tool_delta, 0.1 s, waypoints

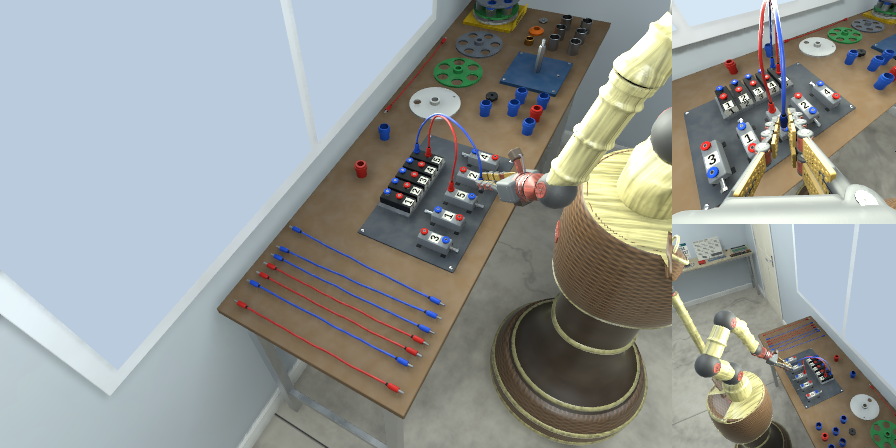R 284 1012 916, -34 63 70, 90 0 44, 12. Base. Camera 2012, -9 78 62, 99 11 0

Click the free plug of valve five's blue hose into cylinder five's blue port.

R490502528503511499488 B501500500
